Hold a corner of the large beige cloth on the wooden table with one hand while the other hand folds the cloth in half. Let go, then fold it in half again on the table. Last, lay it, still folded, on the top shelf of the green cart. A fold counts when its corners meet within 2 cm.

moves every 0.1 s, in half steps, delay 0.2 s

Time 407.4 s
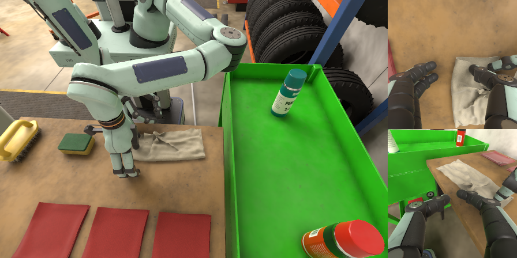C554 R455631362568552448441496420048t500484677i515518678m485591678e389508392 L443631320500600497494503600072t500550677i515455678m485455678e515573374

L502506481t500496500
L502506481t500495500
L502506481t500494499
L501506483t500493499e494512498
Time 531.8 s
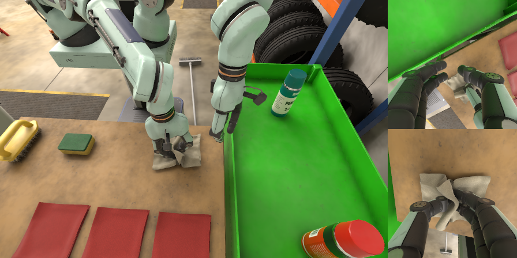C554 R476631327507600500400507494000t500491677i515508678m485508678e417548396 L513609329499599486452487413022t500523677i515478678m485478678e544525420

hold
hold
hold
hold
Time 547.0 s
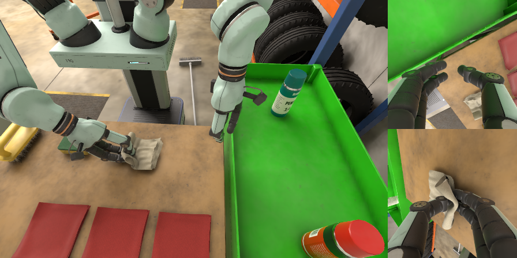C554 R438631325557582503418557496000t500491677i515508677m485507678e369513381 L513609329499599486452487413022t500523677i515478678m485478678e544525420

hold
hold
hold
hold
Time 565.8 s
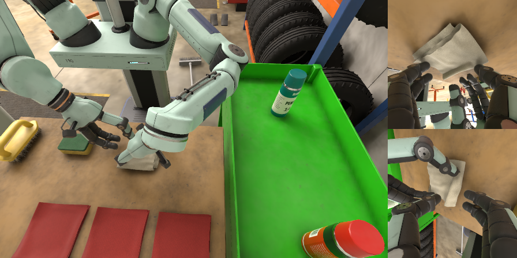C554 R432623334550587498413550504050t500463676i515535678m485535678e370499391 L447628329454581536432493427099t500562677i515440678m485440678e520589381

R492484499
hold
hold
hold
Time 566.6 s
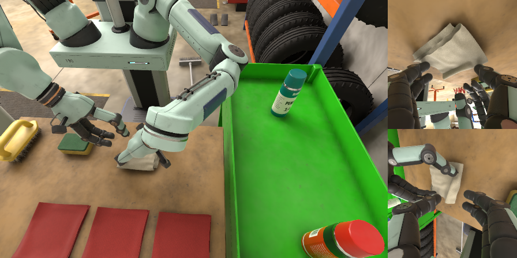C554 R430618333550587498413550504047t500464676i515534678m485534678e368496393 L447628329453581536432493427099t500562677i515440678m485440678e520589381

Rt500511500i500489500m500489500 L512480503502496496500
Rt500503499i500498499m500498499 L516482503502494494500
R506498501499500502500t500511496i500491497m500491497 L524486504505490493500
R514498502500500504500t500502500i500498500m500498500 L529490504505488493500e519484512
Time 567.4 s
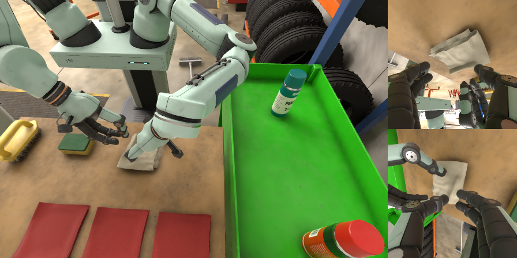C554 R433618333547588498412547504015t500481675i515518677m485518677e373497394 L455622330455583534439500421099t500562677i515440678m485440678e525582384

R543500501t500501500i500498500m500498500 L534496506507486490500
R541504500500500504500t500494503i500504502m500504502 L534496506507484490500
R538508499i500503501m500503501 L530498506505486489500e516484513
R536510498 L526502505504488491500e512492512
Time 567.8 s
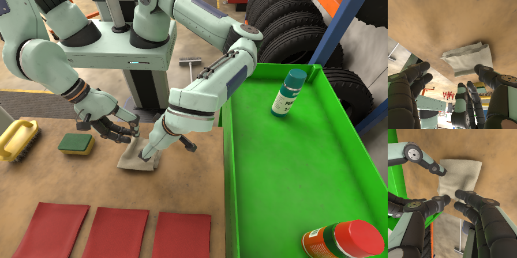C554 R442618334542591498409542503007t500485675i515515677m485515677e384498397 L462621331458584534448508415099t500562677i515440678m485440678e529577387

R534512497 L520506504505492493500
R536512498 L514508504504494495500
R534512497 L506510502
R531510498 L501512503501498498500
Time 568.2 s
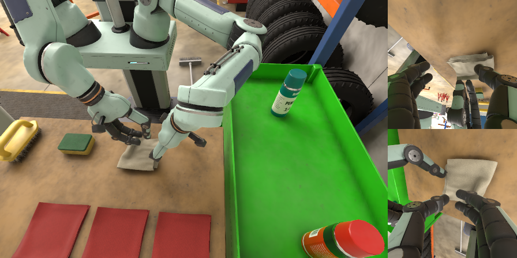C554 R451620333540592499409540504013t500482676i515517678m485517678e390502398 L468622333461586533458515411099t500562677i515440678m485440678e532574389

R525508498 L499512502
R516506498 L499508502
R507502499
L498502499
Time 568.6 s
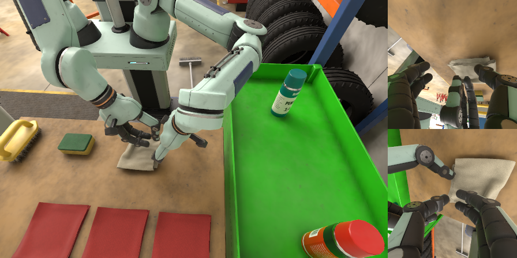C554 R456622333540592499409540504013t500482676i515517678m485517678e395506398 L469624333461586533459516410099t500562677i515440678m485440678e533575390

hold
hold
R496494500t500497500i500502500m500502500 L506492501
R492488499t500494500i500506500m500506500 L513484499
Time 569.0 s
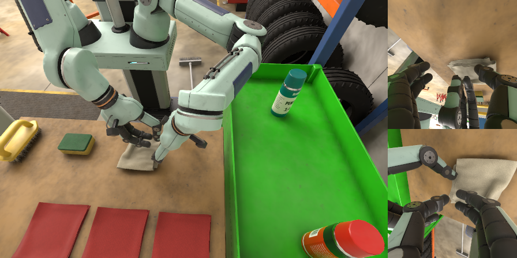C554 R457622333540591498409541504013t500482676i515517678m485517678e395507397 L468625333461586533459516410099t500562677i515440678m485440678e533575390

R485480496499500502500t500491500i500509500m500509500 L525474498e507484505
R476478494500502504500t500490500i500511500m500511500 L532466496498502499500
R473484493501504509500t500490500i500510500m500510500 L537466496492506499500
R470494494503504514500 L537472496486512496500
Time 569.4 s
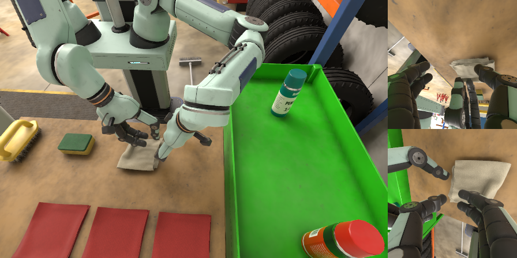C554 R456620332540592498408540504024t500476676i515522678m485522678e394505398 L471622333461586533459516410099t500562677i515440678m485440678e533573390

R469500491502504520500 L535482493483518495500
R471506492503504523500 L533486490479522493500e510502513
R469508491503506523500 L532490492476524494500
R469508491502506525500 L532490492476524494500
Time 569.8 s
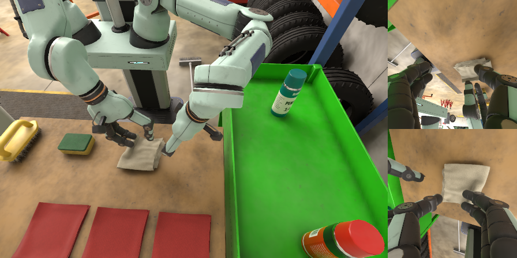C554 R448618331529596498405529507043t500466676i515532678m485532678e397504400 L480616331467590527450508414099t500562677i515440678m485440678e536568393

R469506491501506524500 L532490492477524492500e517494522
R470508494501506522500 L532490492475524492500
R471510492502506520500 L532490492475522493500
R475512492502504520500 L532490492476522494500
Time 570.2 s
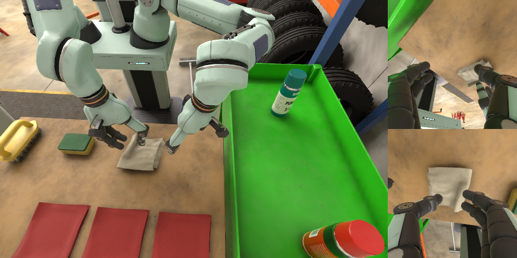C554 R441620329513599498401513512044t500466676i515532678m485532678e403509403 L487614329475595516436496423099t500562677i515440678m485440678e539570396

R483516495503502514500 L534492493477522492500
R492518499501502507500 L531490494475522492500
R494520499 L531492494476522494500e516518529
R498522499499500502500 L529492493478522495500e513516525
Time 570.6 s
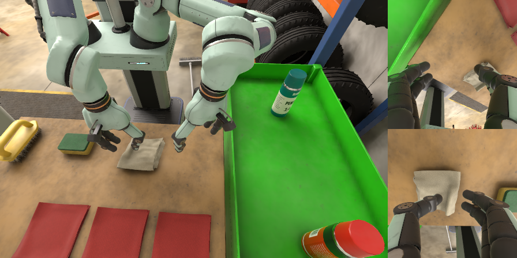C554 R437623327501600500401501514044t500466676i515532678m485532678e408514403 L494612327481598502424487437099t500562677i515440678m485440678e541573401

R500522500 L522494494485516496500e506520516
R500522500 L512496497489510495500
R500522500 L507498499
R500518500 L502500501498502499500
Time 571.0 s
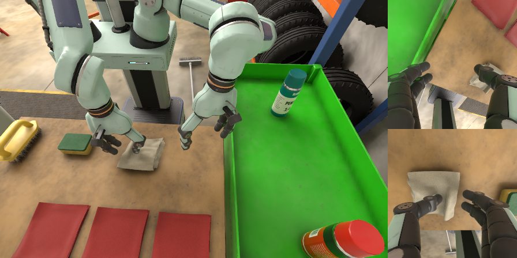C554 R436628327500600500401500515044t500466676i515532678m485532678e409517402 L500610326485598491415482450099t500562677i515440678m485440678e544577406

R500514500 L500500500
R500510500
hold
hold
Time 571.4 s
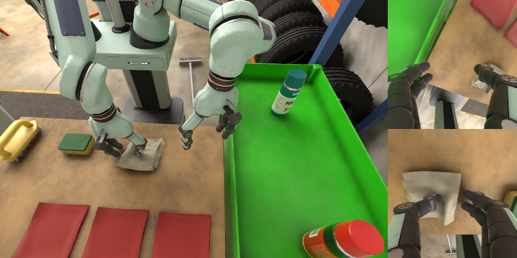C554 R436631327500600500401500515044t500466676i515532678m485532678e410519401 L500610325485598490414482452099t500562677i515440678m485440678e544579406

Rt500500501
hold
Ri500499500m500499500
Rt500504500i500496500m500496500
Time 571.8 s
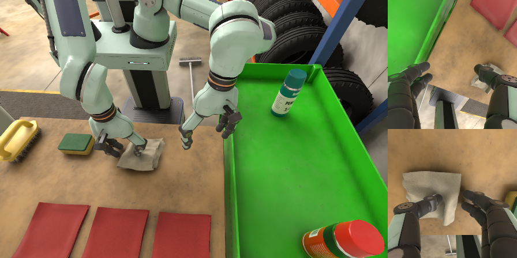C554 R436631327500600500401500515043t500467676i515532678m485532678e410519401 L500610326485598490414482451099t500562677i515440678m485440678e544578406

R504504502t500505500m500495500
R506504501t500505500i500496500
R506502501t500505500i500496500m500496500
R504502500t500505500i500496500m500496500
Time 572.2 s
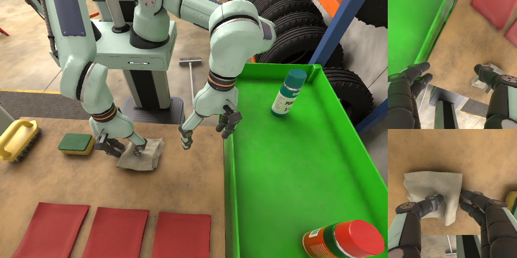C554 R437631327500600499401500515036t500470676i515529678m485529678e410519401 L500610326485598490414482451099t500562677i515440678m485440678e544578406

R504504500t500505500i500496500m500496500
R504504500t500505500i500496500m500496500
R506504501t500504500i500496500m500496500
R506504501t500504500i500496500m500496500
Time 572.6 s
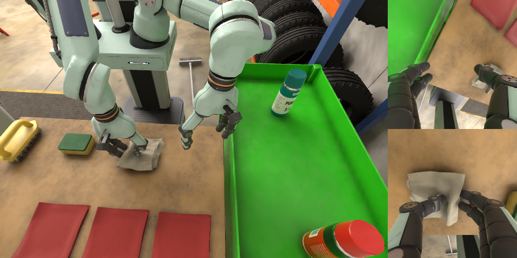C554 R438631327500600500401500515025t500476676i515524678m485524678e410520401 L500610326485598490414482451099t500562677i515440678m485440678e544578406

R506502501t500504500i500496500m500496500
R504502500t500503500i500496500m500496500
R504502500t500503500i500496500m500496500
R507502499t500503501i500496500m500495500
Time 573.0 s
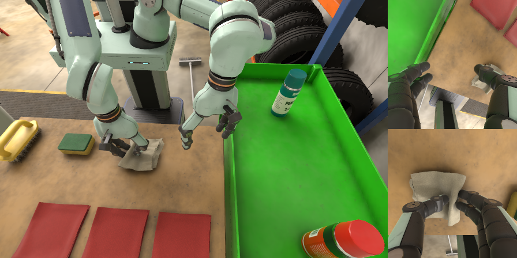C554 R440631327500600500401500515015t500482676i515520678m485520678e411521401 L500610325485598490414482451099t500562677i515440678m485440678e544578406

R507502499t500503501i500496500m500495500
R504502500t500503501i500495500m500495500
R504504500t500504500i500495500m500495500
Rt500504500i500495500m500495500
